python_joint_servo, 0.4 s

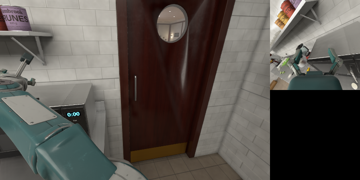R joints -63 30 52 104 -27 107, 439 626 1390, 80 59 1, 50 -67 -55, 69. Base. Head 5 23. Camera 34 165 1519, 92 7 -39, 8 -100 0
arm.servo_j([-1.098, 0.531, 0.901, 1.814, -0.477, 1.874])
arm.gripper.move(0.069)
base.move(0.000, 0.000, 0.000)
head.move(0.079, 0.396)

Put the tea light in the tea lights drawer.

arm.servo_j([-1.144, 0.637, 0.898, 1.918, -0.650, 1.805])
